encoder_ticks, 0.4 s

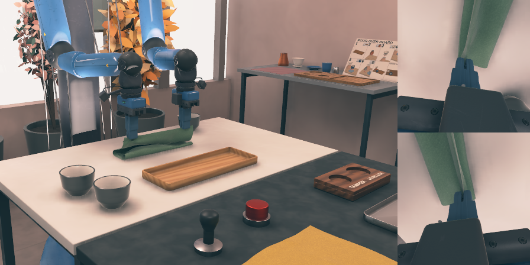R joints -15 8 89 0 -96 -73, 475 -111 916, 2 0 -100, 100 -3 2, 2. L joints -16 9 87 0 -96 -75, 481 100 916, 1 0 -100, -100 3 -1, 2. Torso joints 830. Base. Camera 1642 -837 1316, -73 63 -27, 65 76 2
1877,2135,3060,2044,959,1212,2,1864,2153,3037,2048,961,1191,2,830,0,0,2048

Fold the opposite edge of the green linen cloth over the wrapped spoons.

1900,2246,2857,2050,1029,1190,3,1884,2265,2828,2051,1037,1171,1,830,0,0,2048
